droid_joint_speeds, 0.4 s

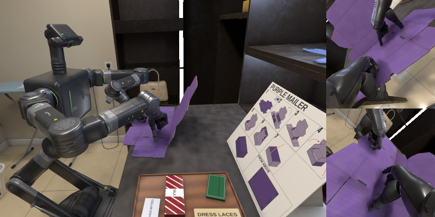R joints 91 40 -82 94 104 -63 -43, 510 -85 13, 14 -1 -99, 0 100 -2, 72, tips 15 -12 123, 15 107 123, 6 43 75, -10 40 66, -21 39 60. L joints 92 27 -90 136 46 -100 101, 379 38 -4, 7 0 -100, -100 7 -7, 27, tips 16 -17 107, 17 -75 106, 6 -44 75, -10 -41 66, -21 -39 60. Torso joints 229. Base. Camera 665 -903 484, -14 91 -39, 99 13 -4

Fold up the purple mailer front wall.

[0.00, 0.00, 0.00, 0.00, 0.00, 0.00, 0.00, 0.40, 0.000, 0.000, 0.000, 0.002, -0.005, 0.000, 0.000, 0.000, 0.000, 0.000, 0.000, 0.000, 0.000, 0.000, 0.000, 0.05, -0.07, -0.13, 0.19, -0.42, -0.22, 0.15, 0.71, 0.000, 0.000, 0.000, 0.001, -0.002, 0.004, 0.000, 0.000, 0.000, 0.000, 0.000, 0.000, 0.000, 0.000, 0.000, 0.000, 0.000, 0.000, 0.000]
